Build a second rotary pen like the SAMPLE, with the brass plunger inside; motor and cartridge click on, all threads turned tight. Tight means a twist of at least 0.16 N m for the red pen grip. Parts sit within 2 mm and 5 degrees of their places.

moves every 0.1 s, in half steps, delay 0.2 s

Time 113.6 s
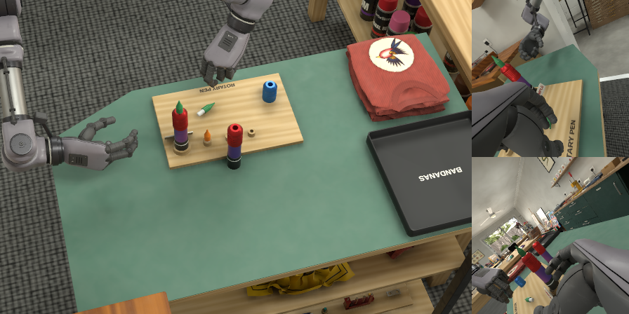C558 R449856491559523577579500439048t515515624i523579625m505578625r489540566l473538559e389795528 L501866539498600502563500577025t515473625i522433625m505433625r489460566l473463559e493776618

L494502489495552497500
L496500486494558499500
L496500486494564499500
L496498486495564497500
L496496486495564497500
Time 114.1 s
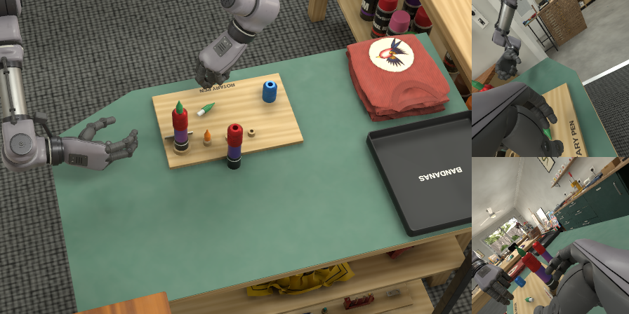C558 R450856491559523577579500439048t515515624i523579625m505578625r489540566l473538559e389795528 L499866536501600497591500542025t515473625i522433625m505433625r489460566l473463559e496782609

L498494486493564497500
L502490486494562499500
L502486488494560499500
L502486488496554501500
L500490490496546503500
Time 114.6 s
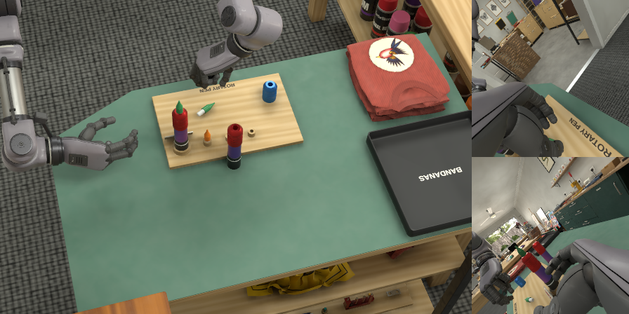C558 R450856491559523577579500439048t515515624i523579625m505578625r489540566l473538559e389795528 L499865532500600490599499485025t515473625i522433625m505433625r489460566l473463559e492789597

L500496490497540505500
L499504492499532504500
L499512492500522502500
L497518494500514500500
L498514498
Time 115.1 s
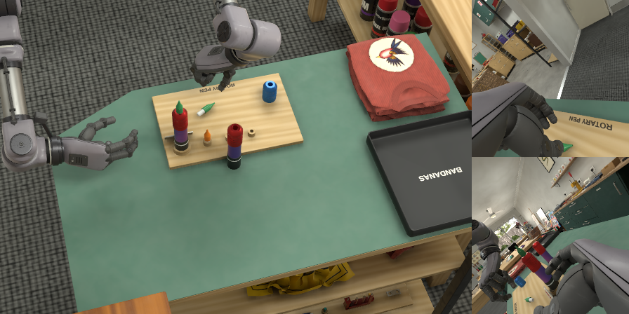C558 R450856491559523577579500439048t515515624i523579625m505578625r489540566l473538559e389795528 L499864530493599488587500451025t515473625i522433625m505433625r489460566l473463559e489792587

L500506500500502500500
hold
hold
L494514491500494500500
L491530481500490500500
